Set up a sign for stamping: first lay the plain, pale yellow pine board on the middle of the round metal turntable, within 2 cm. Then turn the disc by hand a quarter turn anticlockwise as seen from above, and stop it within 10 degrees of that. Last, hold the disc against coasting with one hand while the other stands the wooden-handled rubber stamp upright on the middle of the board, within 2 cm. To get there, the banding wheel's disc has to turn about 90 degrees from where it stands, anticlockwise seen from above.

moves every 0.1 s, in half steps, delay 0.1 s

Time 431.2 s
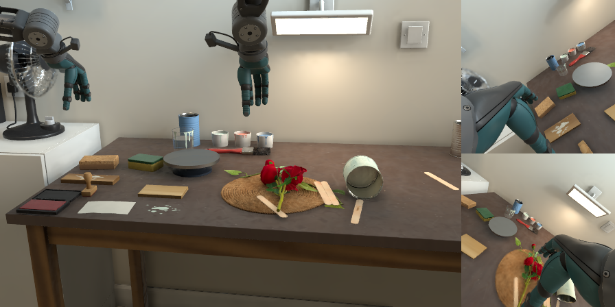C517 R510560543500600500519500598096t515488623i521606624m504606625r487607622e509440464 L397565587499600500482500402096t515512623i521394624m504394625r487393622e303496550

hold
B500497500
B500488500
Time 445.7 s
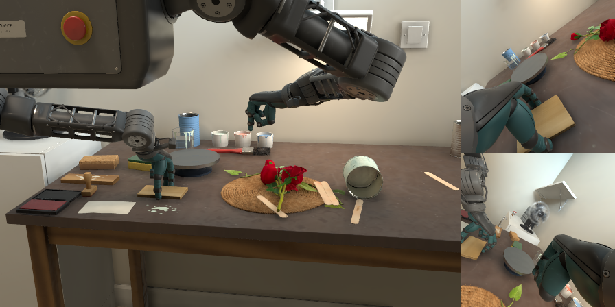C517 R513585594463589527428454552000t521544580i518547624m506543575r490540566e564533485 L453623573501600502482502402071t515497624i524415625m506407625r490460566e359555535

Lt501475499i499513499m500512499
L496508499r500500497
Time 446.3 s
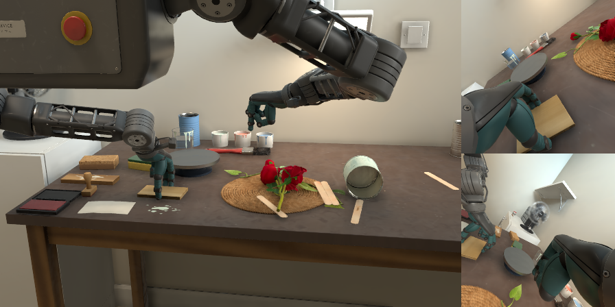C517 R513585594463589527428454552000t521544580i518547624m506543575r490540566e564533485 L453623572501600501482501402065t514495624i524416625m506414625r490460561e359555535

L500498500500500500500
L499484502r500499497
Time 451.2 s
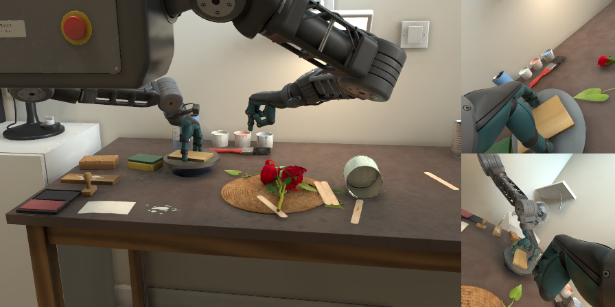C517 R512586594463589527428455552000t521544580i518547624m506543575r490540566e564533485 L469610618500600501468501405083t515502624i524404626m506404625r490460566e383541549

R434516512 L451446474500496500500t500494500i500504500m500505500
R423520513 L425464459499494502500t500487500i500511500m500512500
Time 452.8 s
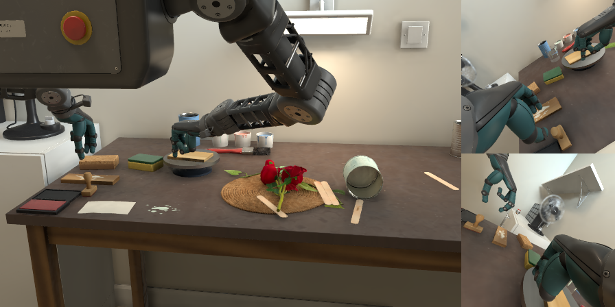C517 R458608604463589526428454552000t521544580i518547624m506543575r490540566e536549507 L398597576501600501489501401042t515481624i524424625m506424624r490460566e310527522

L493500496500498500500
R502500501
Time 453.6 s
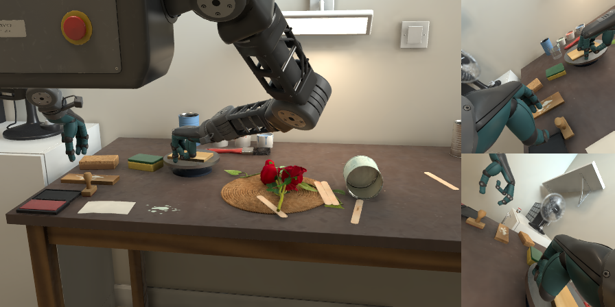C517 R459611604463589527428454552000t521544580i518547624m506543575r490540566e535550506 L396597575500600501490501401044t515483624i524424625m506423625r490460566e309526521

R500510500
R501500498
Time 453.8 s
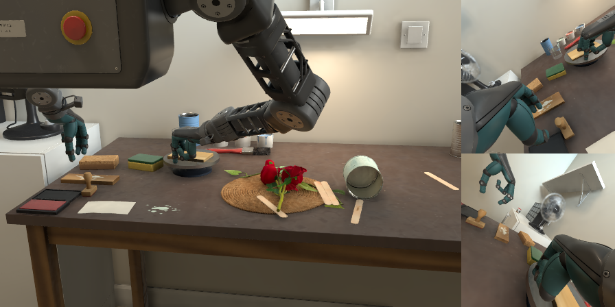C517 R458611605463589527428454552000t521544580i517549625m506543575r490540566e534551506 L396597576500600501490501401044t515483624i524424625m506423625r490460566e309526521

hold
Ri499499500
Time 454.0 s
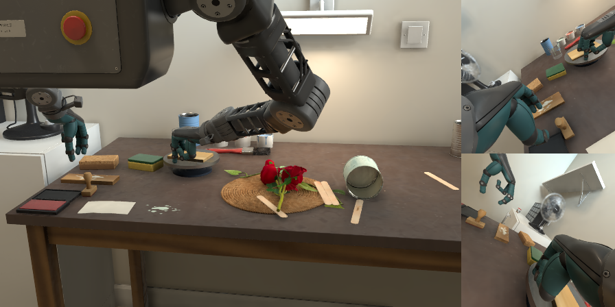C517 R459611604463589527428454552000t521544580i518548625m506543575r490540566e535551506 L396597575500600501490501401044t515483624i524424625m506423625r490460566e309526521

hold
hold
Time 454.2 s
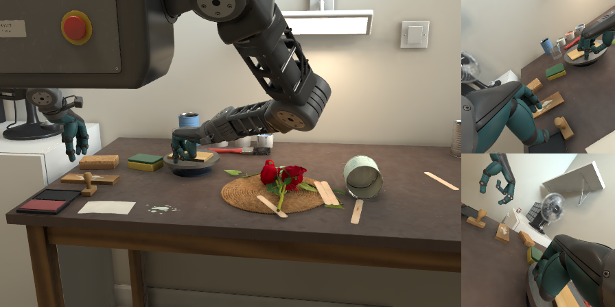C517 R459611604463589527428454552000t521544580i517547624m506543575r490540566e535551506 L396597575500600501490501401044t515483624i524424625m506423625r490460566e309526521

hold
hold
R500504500i499502501
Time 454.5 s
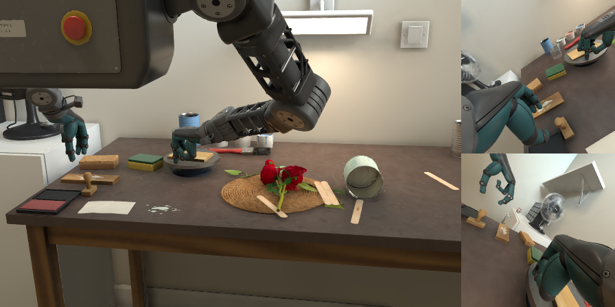C517 R459611604463589527428454552000t521544580i517547624m506543575r490540566e535551506 L396597575500600501490501401044t515483624i524424625m506423625r490460566e309526521

R501506498
R504504495
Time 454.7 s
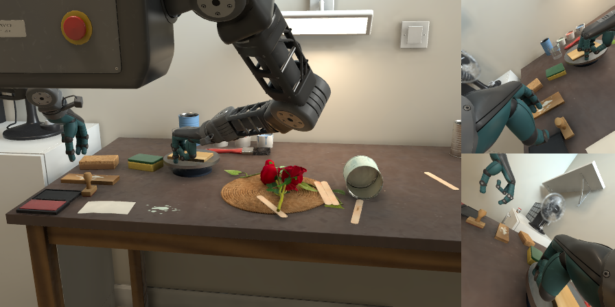C517 R459611604463589527428454552000t521544580i517548625m506543575r490540566e535551506 L396597575500600501490501401044t515483624i524424625m506423625r490460566e309526521

R511504491
R518504489
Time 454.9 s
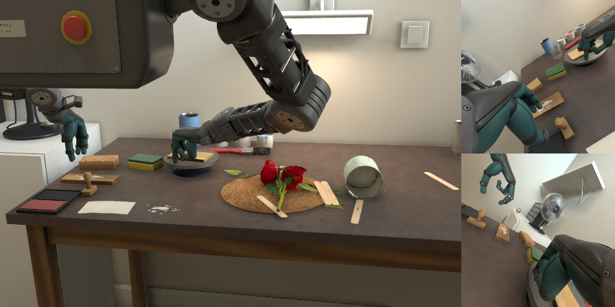C517 R459611604463589527428454552000t521544580i517550625m506543575r490540566e535551505 L396597576500600501490501401044t515483624i524424625m506423625r490460566e309526521

R523504488
R528504490
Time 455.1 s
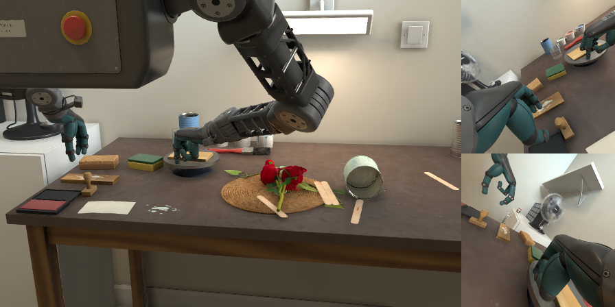C517 R461611603463589527428454552000t521544580i517550625m506543575r490540566e536551505 L396597575500600501490501401044t515483624i524424625m506423625r490460566e309526521

R532504491
R536504495i500498499
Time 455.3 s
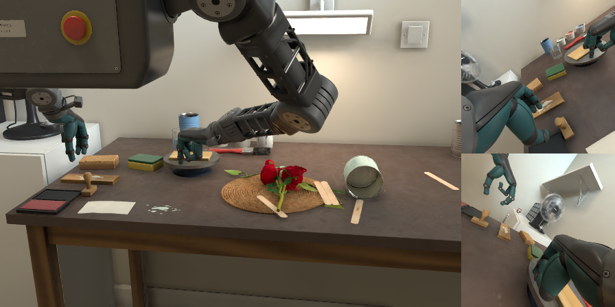C517 R464611602463589527428454552000t521544580i517550625m506543575r490540566e538551503 L396597575500600501490501401044t515483624i524424625m506423625r490460566e309526521

R539504497
R540504500
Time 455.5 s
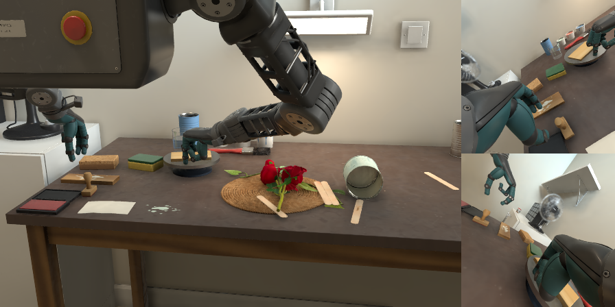C517 R469611601463589527428454552000t521544580i517548624m506543575r490540566e540551501 L396597575500600501490501401044t515483624i524424625m506423625r490460566e309526521

R540504506i499501501
R539504510
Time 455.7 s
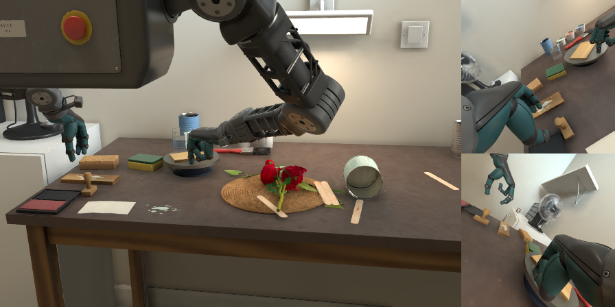C517 R472611601463589527428454552000t521544580i517548624m506543575r490540566e540551500 L396597575500600501490501401044t515483624i524424625m506423625r490460566e309526521

R536504513
R531504516i500499500
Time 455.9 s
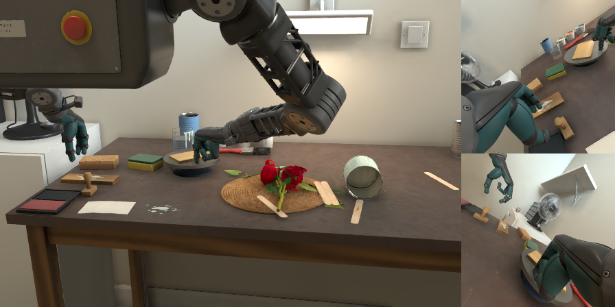C517 R476611603463589527428454552000t521544580i517549625m506543575r490540566e541551500 L396597575500600501490501401044t515483624i524424625m506423625r490460566e309526521

R527504518
R522504517i500498499
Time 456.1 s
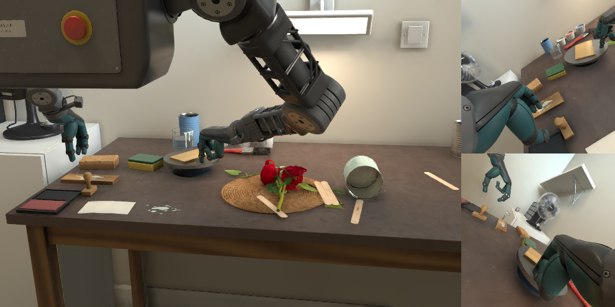C517 R479611605463589527428454552000t521544580i517548625m506543575r490540566e540551501 L396597575500600501490501401044t515483624i524424625m506423625r490460566e309526521

R518504516i500497499
R514504512
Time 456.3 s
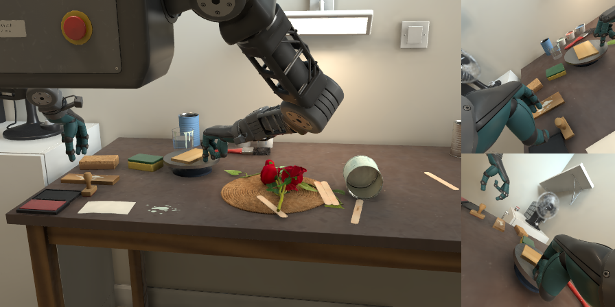C517 R481611607463589527428454552000t521544580i517548624m506543575r490540566e539551502 L396597576500600501490501401044t515483624i524424625m506423625r490460566e309526521

R509504508i500496499
R505504504i500498499
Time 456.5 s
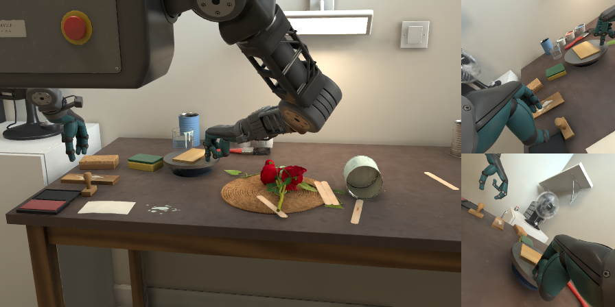C517 R482611607463589527428454552000t521544580i517548624m506543575r490540566e539550502 L396597576500600501490501401044t515483624i524424625m506423625r490460566e309526521

hold
hold
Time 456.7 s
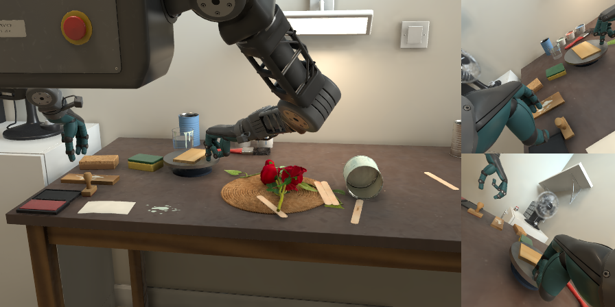C517 R482611608463589527428454552000t521544580i517547624m506543575r490540566e539550503 L396597576500600501490501401044t515483624i524424625m506423625r490460566e309526521

Ri500497499
R503504500i500497499
hold
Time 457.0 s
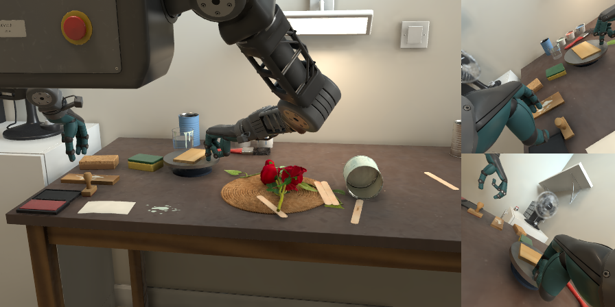C517 R482611608463589527428454552000t521544580i517547624m506543575r490540566e539550503 L396597576500600501490501401044t515483624i524424625m506423625r490460566e309526521

R503504503
R505506504
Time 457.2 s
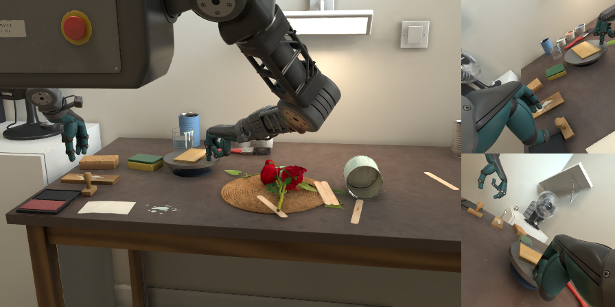C517 R483611608463589527428454552000t521544580i517547624m506543575r490540566e538550503 L396597576500600501490501401044t515483624i524424625m506423625r490460566e309526521

R505504504
hold
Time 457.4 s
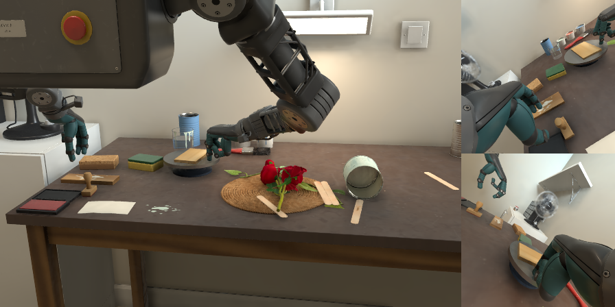C517 R483611609463589527428454552000t521544580i517547624m506543575r490540566e538550504 L396597576500600501490501401044t515483624i524424625m506423625r490460566e309526521

hold
L504504498500508500500
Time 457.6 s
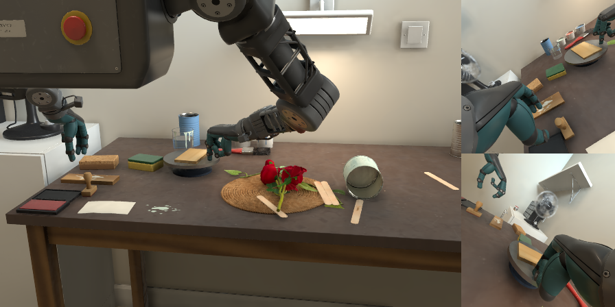C517 R483611609463589527428454552000t521544580i517547624m506543575r490540566e538550504 L396597576500600501490501401044t515483624i524424625m506423625r490460566e309526521

L507510498500518500500
L511514496500528500500
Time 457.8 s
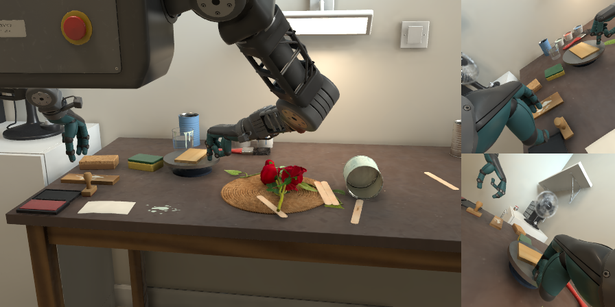C517 R483611609463589527428454552000t521544580i517547624m506543575r490540566e538550504 L397598575500600501484501401044t515483624i524424625m506423625r490460566e309526521

L514518496500534500500
L515518495500538500500
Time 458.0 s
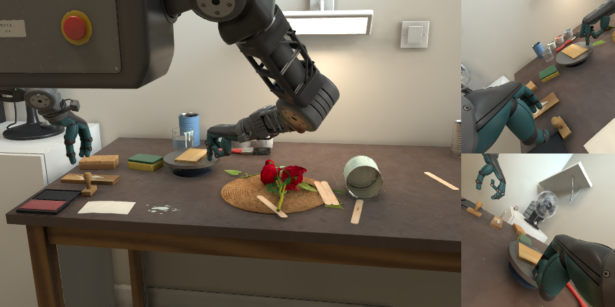C517 R483611609463589527428454552000t521544580i517547624m506543575r490540566e538550504 L398600575500600500472500404044t515483624i524424625m506423625r490460566e309525520

L514520496500538500500
Ri500497498 L514524496500538500500
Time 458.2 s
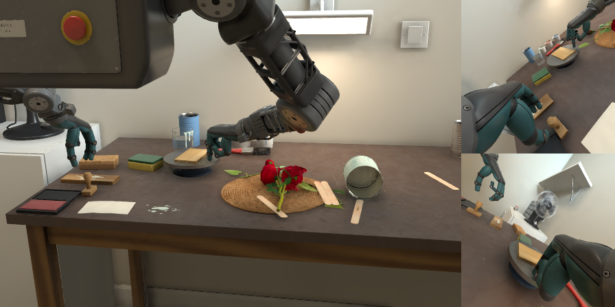C517 R483611609463589527428454552000t521544580i517547624m506543575r490540566e538550504 L400601575500600501461500408044t515483624i524424625m506423625r490460566e309525520

L514532496500534500500
Ri501495498 L511544496498524499500
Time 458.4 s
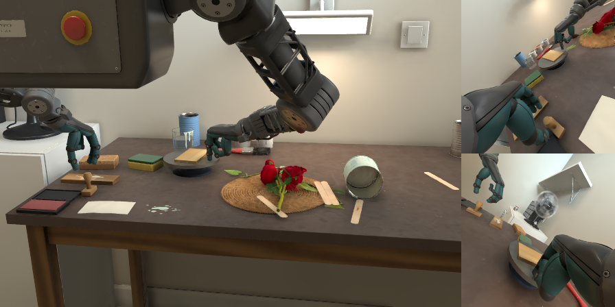C517 R483611609463589527428454552000t521544580i517547624m506543575r490540566e538550504 L401604574500600501449500414044t515483624i524424625m506423625r490460566e309525521

R503506500i500496499 L507556498498514499500
Ri501495498 L504556498
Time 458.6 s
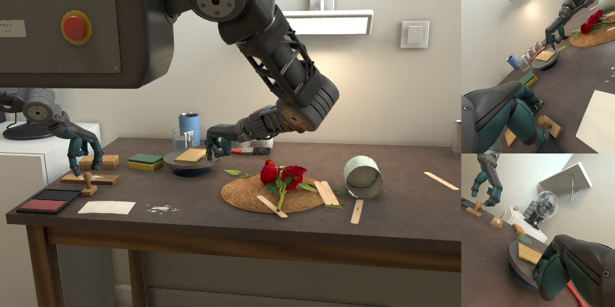C517 R483611609463589527428454552000t521544580i517546624m506543575r490540566e538550504 L402611574500600500442500419044t515483624i524424625m506423625r490460566e310527522

Ri501493497 L501546498
R500504497i501495497 L500528497
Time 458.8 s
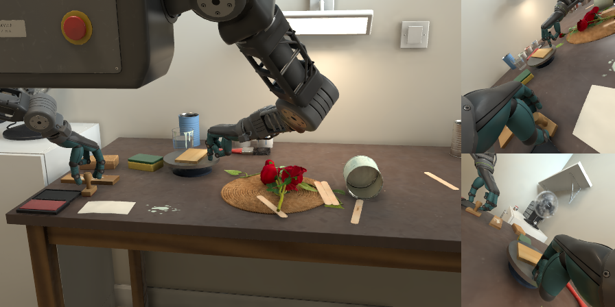C517 R483611610463589527428454552000t521544580i518546624m506543575r490540566e538550504 L402615574500600500441500419044t515483624i524424625m506423625r490460566e311529522

Ri501494497 L498510499
R501506496i501494498
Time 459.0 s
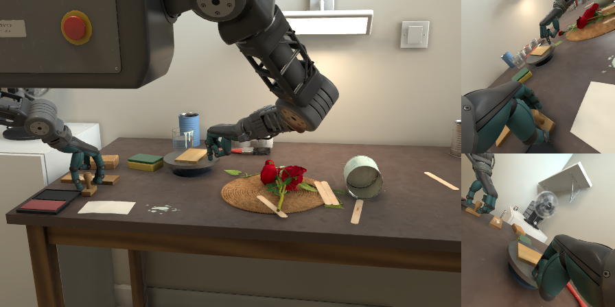C517 R483611609463589527428454552000t521544580i518544623m506543575r490540566e538550504 L402617574500600500442500419044t515483624i524424625m506423625r490460566e312530521

Ri501496499
Ri501494498 Lt500495500i500505500m500505500
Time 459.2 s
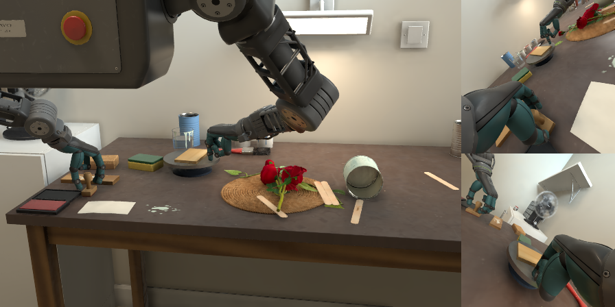C517 R483611609463589527428454552000t521544580i518543623m506543575r490540566e538550504 L402617574500600500442500419044t515483624i524424625m506423625r490460566e312530521

Ri501495497
Li500505500m500505500
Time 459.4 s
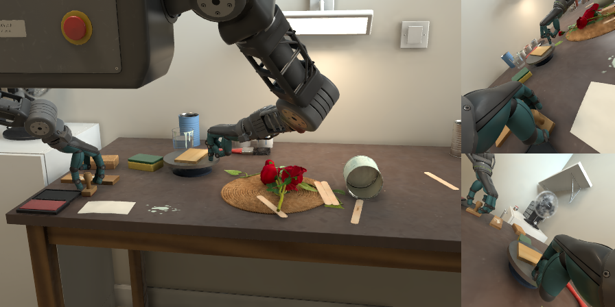C517 R483611609463589527428454552000t521543580i518543623m506543575r490540566e538550504 L402617574500600500442500419037t515480624i524427625m506427625r490460566e312530521

Ri500497498 Lt500497500i500505500m500505500
R503506497i500498499 Lt500497500i500505500m500505500
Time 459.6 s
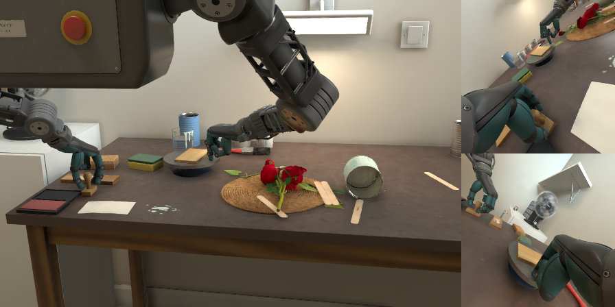C517 R483611609463589527428454552000t521544580i518542622m506543575r490540566e538550504 L402617574500600500442500419034t515478624i524429625m506429625r490460566e312530521

Li500505500m500505500
Lt500497500i500505500m500505500
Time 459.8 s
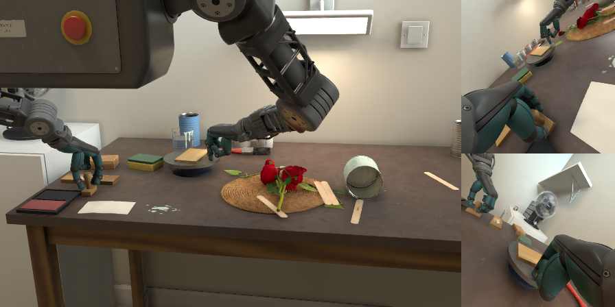C517 R483611609463589527428454552000t521544580i518542622m506543575r490540566e538550504 L402617574500600500442500419029t516477624i524433625m506432625r490460566e312530521

Lt499497500i500505500m500505500
Ri501497499 Lt499497500i500505500m500505500
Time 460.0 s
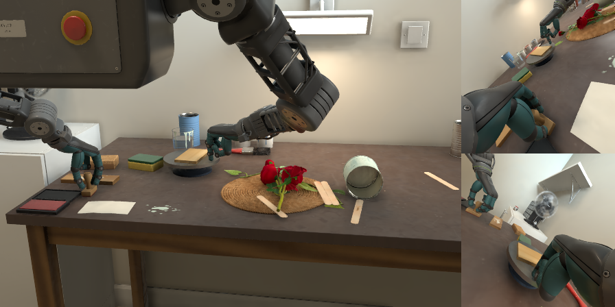C517 R483611609463589527428454552000t521544580i518542622m506543575r490540566e538550504 L402617574500600500442500419025t516475624i524435625m506435625r490460566e312530521

Lt500497500i500505500m500505500
Lt500496500i500505500m500505500
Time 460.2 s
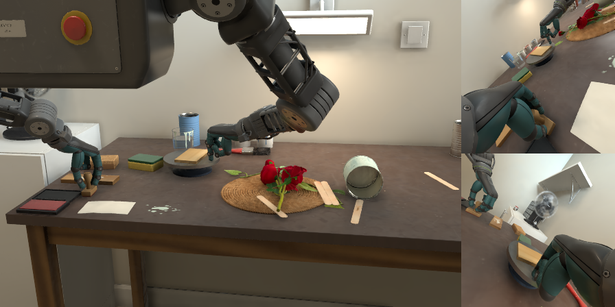C517 R483611609463589527428454552000t521544580i518542622m506543575r490540566e538550504 L402617574500600500442500419020t515473624i524439625m506438625r490460566e312530521

Lt500496500i500505500m500505500
Ri500499499 Lt500496500i500505500m500506500
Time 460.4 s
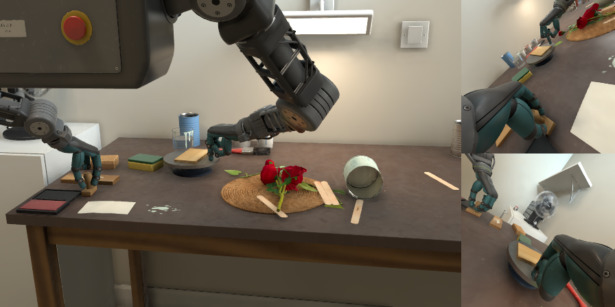C517 R483611609463589527428454552000t521544580i519542622m506543575r490540566e538550504 L402617574500600500442500419015t515471624i524442625m506441626r490460566e312530521

Ri499499499 Lt500496501i500505500m500506500
Lt500496501i500506500m500506500
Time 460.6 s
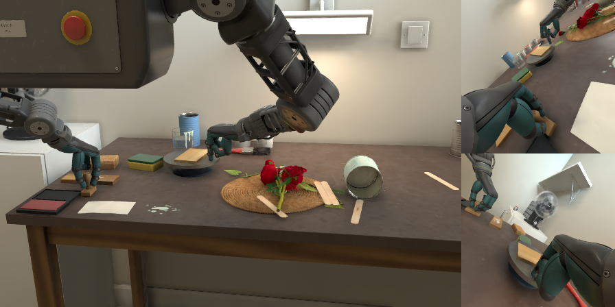C517 R483611609463589527428454552000t521544580i519542622m506543575r490540566e538550504 L402617574500600500442500419009t515469624i524444626m506445626r490460566e312530521

Ri500497499 Lt500495500
Lt500496499i500502499m500502499
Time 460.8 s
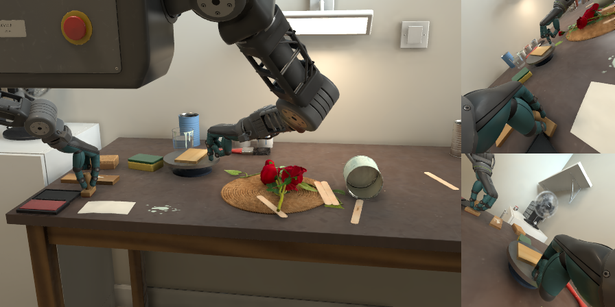C517 R483611609463589527428454552000t521544580i518542622m506543575r490540566e538550504 L402617574500600500442500419005t515468625i524448626m507447626r490460566e312530521

Lt501491497i499503498m499504497r500500499
Ri500498499 Lt501487495i498504497m499506496r500500497
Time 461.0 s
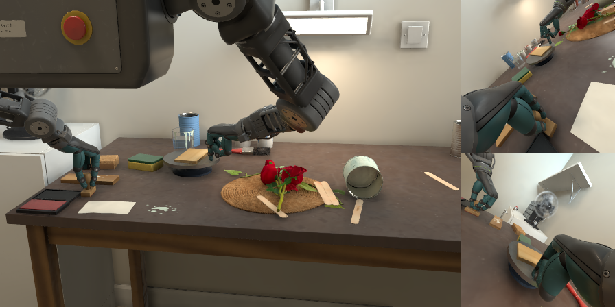C517 R483611609463589527428454552000t521544580i518542622m506543575r490540566e538550504 L402617574500600500442500419004t515466625i524449625m506447626r490460566e312530521

Ri500499499 Lt501487496m499507496
L500498500i499505498m500508496r500500497
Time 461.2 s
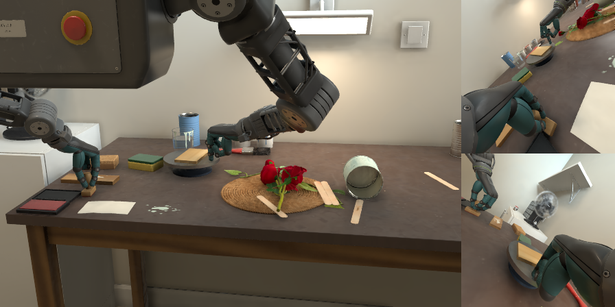C517 R483611609463589527428454552000t521544580i518542622m506543575r490540566e538550504 L402617574500600500442500419002t516465624i523449625m506447625r490460563e312530521

L504480501r500500497
L510458506t500489497e498482511
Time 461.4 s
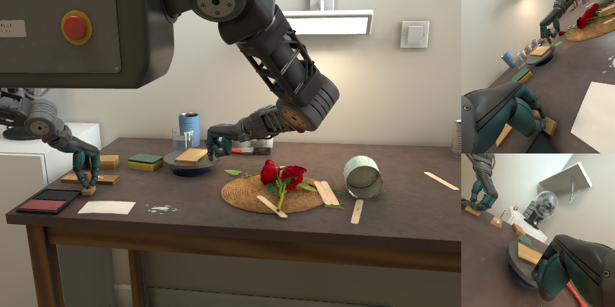C517 R483611609463589527428454552000t521544580i518543622m506543575r490540566e538550504 L403616574500600500442500419002t516465624i524449625m507447626r490460562e312530522

L533440520r500499497e509486526
L556434536
